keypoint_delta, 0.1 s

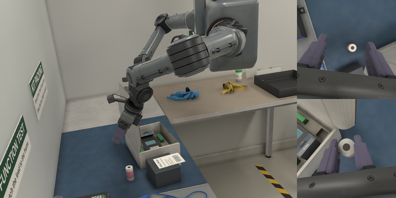R -176 641 1505, -35 68 -64, -90 -5 44, 29. L -165 565 1090, -48 87 13, 25 0 97, 70. Base. Camera 797, -4 37 93, 100 10 0

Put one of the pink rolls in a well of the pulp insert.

R535493452474498510491501516 L499500499501499501501499501
